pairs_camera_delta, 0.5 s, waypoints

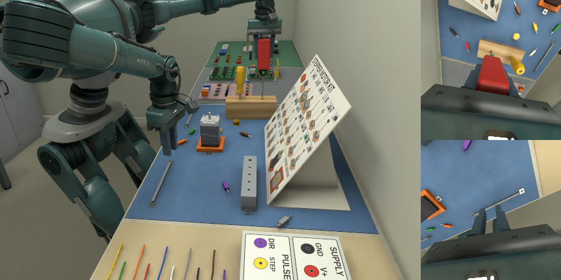R -104 21 812, 3 88 47, -39 45 -81, 22. L 189 -303 1108, 5 88 48, -100 0 10, 42. Base. Camera 516, -5 -87 -48

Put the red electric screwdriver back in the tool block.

R: position x=+0 y=+0 z=+0 rotation rx=-0.1 ry=+0.0 rz=-0.1 | L: position x=+2 y=+40 z=+22 rotation rx=+0.0 ry=+0.0 rz=-0.1 grip=-10
